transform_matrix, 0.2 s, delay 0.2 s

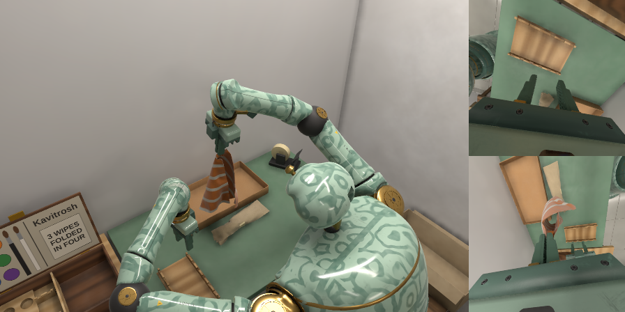R 538 -12 387, 21 0 -98, -96 17 -21, 2. L 499 191 170, 0 -1 -100, 100 0 0, 40. Base. Camera -136 560 1087, 56 -53 -64, -70 -71 -4
right matrix: -0.168 -0.963 0.210 0.538 -0.985 0.173 0.002 -0.012 -0.038 -0.206 -0.978 0.387; gripper: 0.002
left matrix: 0.004 1.000 0.000 0.499 1.000 -0.004 -0.009 0.191 -0.009 0.000 -1.000 0.170; gripper: 0.040
base: 0.000 0.000 0.000

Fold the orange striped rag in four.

right matrix: -0.169 -0.963 0.211 0.537 -0.985 0.173 0.003 -0.013 -0.039 -0.208 -0.977 0.387; gripper: 0.000
left matrix: 0.004 1.000 0.002 0.498 1.000 -0.004 -0.008 0.190 -0.008 0.002 -1.000 0.171
base: -0.082 -0.060 -0.104
